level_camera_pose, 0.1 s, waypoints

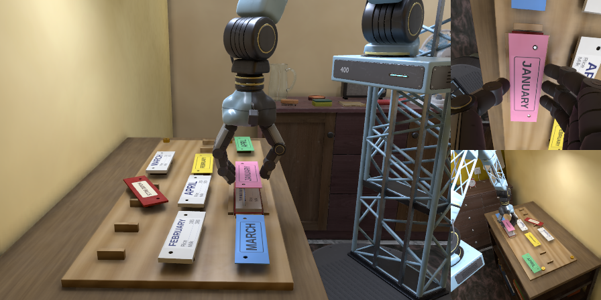R 48 280 794, -1 100 1, -100 -1 2, 52, tips 0 -39 176, 30 37 178, 0 37 178, -30 37 178. Base. Camera 367, 0 28 96, 100 0 0
R512570449499600501400499502052t500500500i500500500m500500500r500500500 B500500500

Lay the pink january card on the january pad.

R512572448499600501400499503052t500501500i500499500 B500500501
